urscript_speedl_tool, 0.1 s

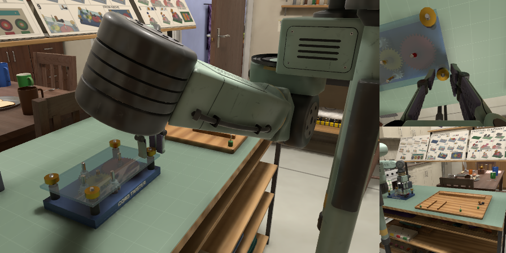R -94 304 647, 0 100 0, 64 0 76, 34. Base. Camera 384, 0 36 93, 100 0 0

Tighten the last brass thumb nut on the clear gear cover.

speedl(in_tool([-0.005, -0.005, 0.002, -0.02, -0.01, -2.08]), a=5)
rq_move(183)
set_base([0.000, 0.000, 0.00])
